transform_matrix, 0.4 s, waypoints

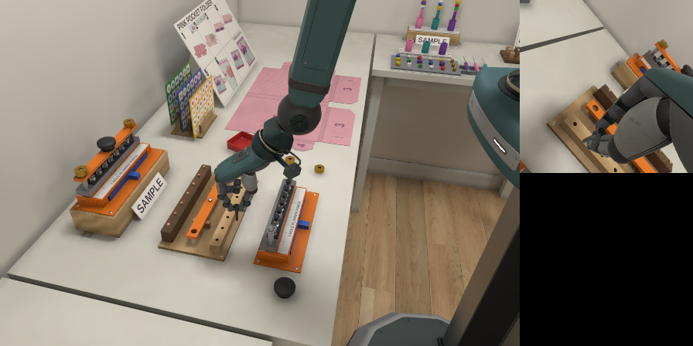R 565 23 918, 1 0 -100, 100 1 1, 1, tips 15 35 124, 16 58 126, 6 44 66. Base. Camera 469 657 1486, 6 -79 -60, -100 -8 0
matrix: -0.015 1.000 0.006 0.565 1.000 0.015 0.000 0.023 0.000 0.006 -1.000 0.918; gripper: 0.001; thumb: 0.015 0.035 0.124; index: 0.016 0.058 0.126; middle: 0.006 0.044 0.066
base: 0.000 0.000 0.000

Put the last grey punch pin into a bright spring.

matrix: -0.006 1.000 -0.002 0.503 1.000 0.006 0.000 0.019 0.000 -0.002 -1.000 0.916; gripper: 0.000; thumb: 0.016 0.045 0.121; index: 0.018 0.047 0.122; middle: 0.006 0.045 0.062
